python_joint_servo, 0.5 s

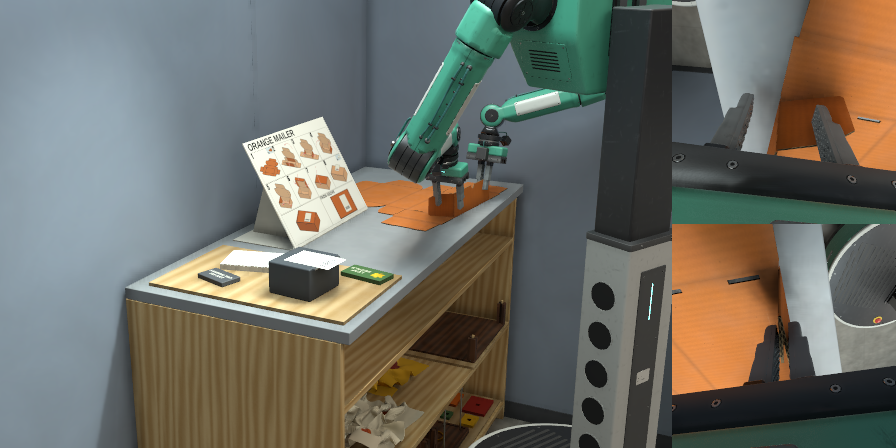R joints 42 34 -71 79 66 -68 -71, 553 -180 55, -8 22 -97, -93 -36 -1, 10. L joints 22 18 -57 92 32 -78 -14, 474 21 53, 7 -20 -98, 93 38 -1, 57. Torso joints 929. Base. Camera -1298 1627 730, 79 -54 -30, -57 -82 0
right.servo_j([0.733, 0.596, -1.247, 1.387, 1.158, -1.181, -1.245])
right.gripper.move(0.010)
left.servo_j([0.392, 0.310, -0.992, 1.600, 0.554, -1.358, -0.251])
left.gripper.move(0.057)
torso.move(0.929)
base.move(0.000, 0.000, 0.000)

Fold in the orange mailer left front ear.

right.servo_j([0.734, 0.596, -1.249, 1.387, 1.159, -1.184, -1.249])
right.gripper.move(0.007)
left.servo_j([0.453, 0.185, -1.009, 1.464, 0.534, -1.355, -0.247])
left.gripper.move(0.052)
